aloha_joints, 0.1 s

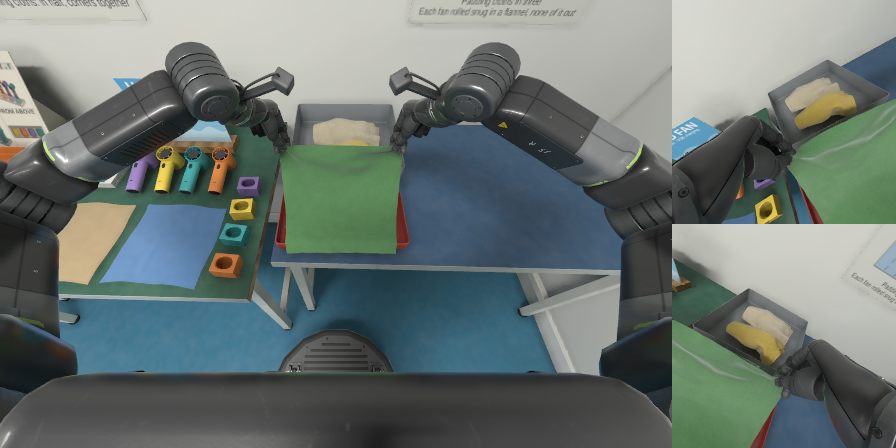R joints 77 45 -65 111 -123 80 -115, 517 -139 1018, 0 21 -98, 100 0 0, 0, tips 18 49 124, 24 56 127, 5 35 117, -10 42 56, -22 42 51. L joints 79 43 -67 110 57 -80 67, 517 122 1018, 0 -21 -98, -100 0 0, 0, tips 17 -49 122, 26 -53 126, 5 -36 118, -10 -43 56, -22 -42 51. Torso joints 296. Base. Head 0 55. Camera 83 0 1373, 54 0 -84, 0 -100 0
[1.370, 0.745, -1.164, 1.922, 0.987, -1.398, 1.164, 0.00, 0.017, -0.049, 0.122, 0.026, -0.053, 0.126, 0.005, -0.036, 0.118, -0.010, -0.043, 0.056, -0.022, -0.042, 0.051, 1.349, 0.784, -1.135, 1.931, -2.144, 1.394, -2.005, 0.00, 0.018, 0.049, 0.124, 0.024, 0.056, 0.127, 0.005, 0.035, 0.117, -0.010, 0.042, 0.056, -0.022, 0.042, 0.051, 0.296, 0.000, 0.000, 0.000, 0.001, 0.960]

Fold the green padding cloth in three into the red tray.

[1.351, 0.724, -1.176, 1.862, 0.960, -1.358, 1.136, 0.00, 0.021, -0.080, 0.103, 0.017, -0.030, 0.116, 0.004, -0.031, 0.115, -0.010, -0.043, 0.056, -0.021, -0.042, 0.051, 1.330, 0.763, -1.150, 1.871, -2.171, 1.350, -2.032, 0.00, 0.020, 0.086, 0.101, 0.018, 0.031, 0.116, 0.004, 0.033, 0.115, -0.011, 0.042, 0.056, -0.021, 0.041, 0.051, 0.296, 0.000, 0.000, 0.000, 0.001, 0.957]
